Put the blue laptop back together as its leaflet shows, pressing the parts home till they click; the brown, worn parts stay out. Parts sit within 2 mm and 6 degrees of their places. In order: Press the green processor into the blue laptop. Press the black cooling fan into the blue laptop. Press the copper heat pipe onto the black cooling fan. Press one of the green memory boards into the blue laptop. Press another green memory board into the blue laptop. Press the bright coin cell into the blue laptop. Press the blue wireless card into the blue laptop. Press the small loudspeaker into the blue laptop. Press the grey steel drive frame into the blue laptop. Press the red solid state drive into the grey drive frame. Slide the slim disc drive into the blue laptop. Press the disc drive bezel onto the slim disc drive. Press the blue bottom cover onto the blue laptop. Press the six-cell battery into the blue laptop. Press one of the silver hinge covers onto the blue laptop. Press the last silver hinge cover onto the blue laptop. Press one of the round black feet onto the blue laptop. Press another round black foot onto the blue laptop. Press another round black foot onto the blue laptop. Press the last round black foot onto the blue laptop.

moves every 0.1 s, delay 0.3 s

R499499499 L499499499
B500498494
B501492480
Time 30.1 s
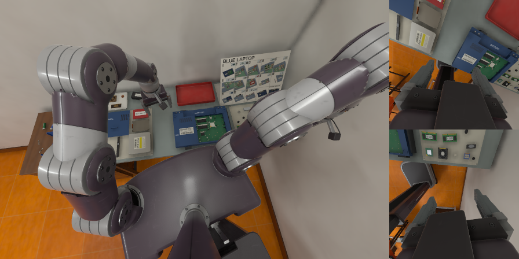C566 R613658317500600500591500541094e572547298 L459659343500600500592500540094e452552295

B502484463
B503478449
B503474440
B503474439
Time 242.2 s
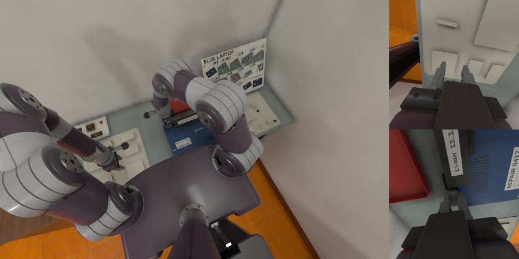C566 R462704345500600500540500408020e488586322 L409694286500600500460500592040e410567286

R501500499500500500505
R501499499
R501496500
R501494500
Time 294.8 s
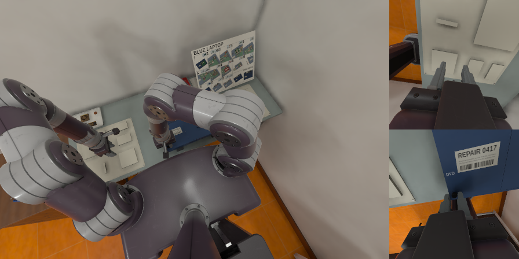C566 R465700310500600500592500540000e486577301 L396694303500600500460500592040e406569290

R501503500
R501507500
R501509500
R501509499
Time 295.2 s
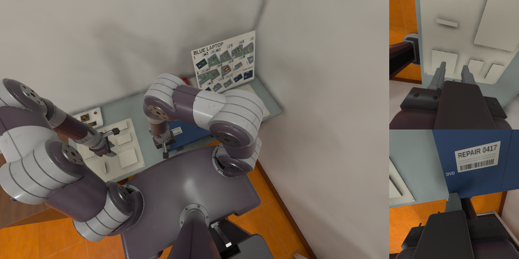C566 R465701310500600500592500540000e486577301 L396694303500600500460500592040e406569290

R502509500
hold
R502509500500500500500
hold
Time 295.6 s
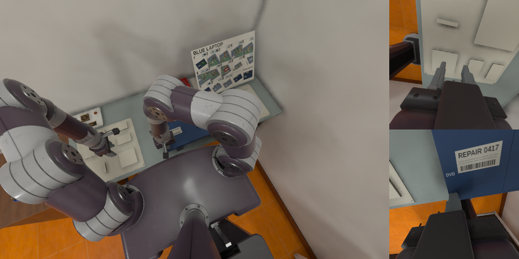C566 R464702311499600500592500540000e484578302 L395694303500600500460500592040e406570291

hold
hold
R502502499
R504495501500500500540
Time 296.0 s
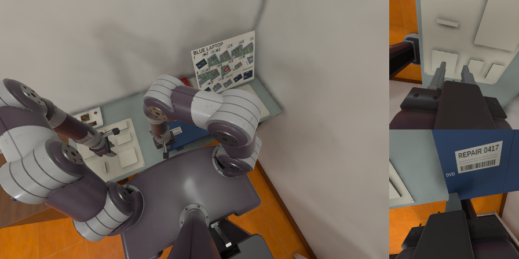C566 R464702311499600500592501540000e485578302 L395694303500600500460500592040e406569291

R515489507500500500540
R528486515500500500540
R540489521500500500521
R546492526
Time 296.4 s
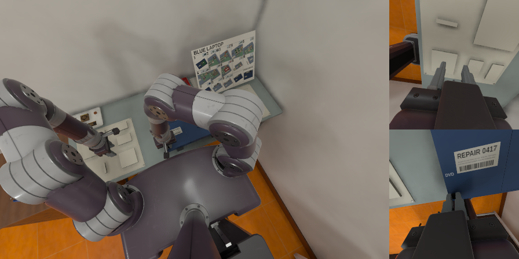C566 R467700312499600500592500540039e488576302 L396694303500600500460500592040e407569290

R549493528 L501499500
R548493528
R548494527
R549494527
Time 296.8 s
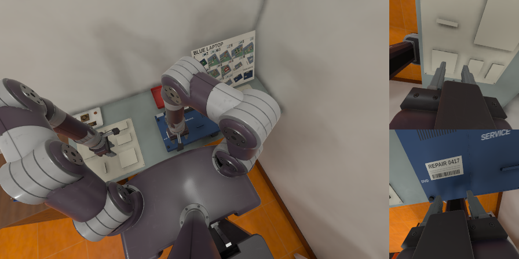C566 R485696323499600500592501540060e499571311 L396694303500600500460500592040e406569290

R549493527
R549493527e535497512
R549494527e534499510
R549493528
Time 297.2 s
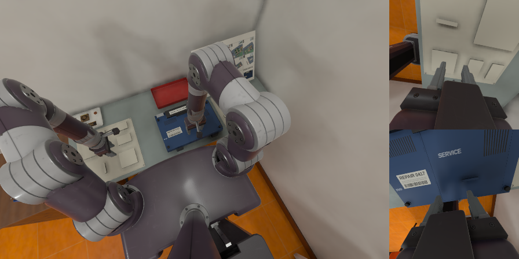C566 R505693335498600499592502540060e515568318 L396694303500600500460500592040e406569290

R548493528
R548494528e516500505 Le495499506
R549493528
R549493528
